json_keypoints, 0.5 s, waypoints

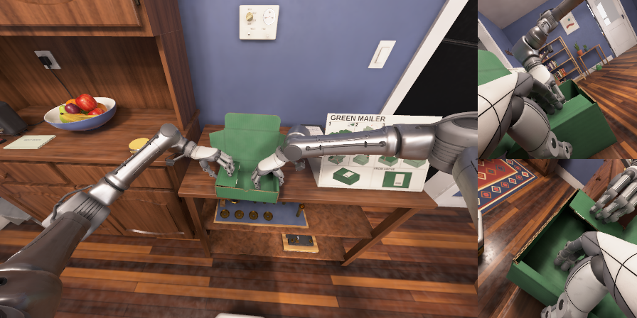R 616 -85 827, 0 -19 -98, 1 98 -19, 69, tips 12 8 134, 25 94 135, 7 93 135, -12 94 131. L 623 107 866, -14 -50 -86, 6 86 -51, 55, tips 13 -16 134, 25 -86 136, 7 -87 135, -11 -86 131. Base. Camera 163 7 1366, 75 5 -66, 7 -100 0
{"right": {"points": [615.7, -61.9, 944.3, 615.6, -129.0, 835.2, 616.1, -41.2, 817.9], "thumb": [11.7, 8.2, 133.8], "index": [24.9, 94.5, 135.1], "middle": [6.7, 93.4, 135.2], "ring": [-11.5, 94.1, 131.5]}, "left": {"points": [639.3, 166.6, 969.2, 625.4, 139.2, 847.3, 620.6, 75.0, 885.2], "thumb": [12.8, -15.7, 134.3], "index": [25.2, -86.1, 135.8], "middle": [6.7, -87.1, 135.3], "ring": [-11.2, -86.1, 131.0]}, "base": [0.0, 0.0, 0.000]}

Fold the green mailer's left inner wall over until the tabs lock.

{"right": {"points": [612.6, -61.4, 927.5, 613.2, -133.7, 821.9, 612.1, -47.4, 800.3], "thumb": [11.9, 8.5, 133.7], "index": [25.9, 93.5, 136.3], "middle": [6.7, 93.4, 135.3], "ring": [-11.5, 94.1, 131.4]}, "left": {"points": [630.0, 124.9, 973.1, 627.0, 138.1, 848.8, 622.0, 69.1, 861.5], "thumb": [12.9, -18.3, 134.3], "index": [25.2, -82.5, 135.8], "middle": [5.8, -85.6, 135.3], "ring": [-11.2, -83.8, 131.0]}, "base": [0.0, 0.2, 0.001]}
